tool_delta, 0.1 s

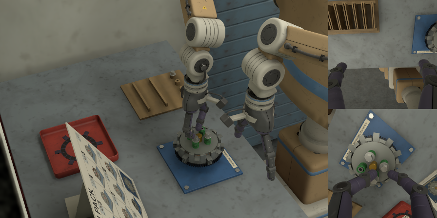R 57 992 1094, 0 100 0, -54 0 -84, 18, tips 0 -17 146, 0 17 147. L 181 880 889, 0 100 0, -39 0 92, 126, tips 0 75 146, 0 -74 147. Base. Camera 1128, -2 64 77, 100 3 0

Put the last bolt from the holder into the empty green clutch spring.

R473467487500500471501t500499500i500500500 L500500500 B500500500
